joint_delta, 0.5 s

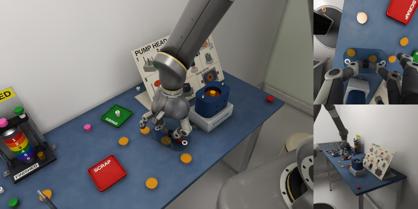R joints 1 23 22 131 -26 29 -4, 447 136 121, 5 3 -100, 84 54 6, 13, tips 0 -19 175, 30 96 176, 0 17 177, -30 96 176. Torso joints 858. Base. Camera -13 329 703, 70 -23 -68, -37 -92 -7

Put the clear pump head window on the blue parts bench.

R330614412464456401677488t500528486i500500500m500459476r500500500 B500500500
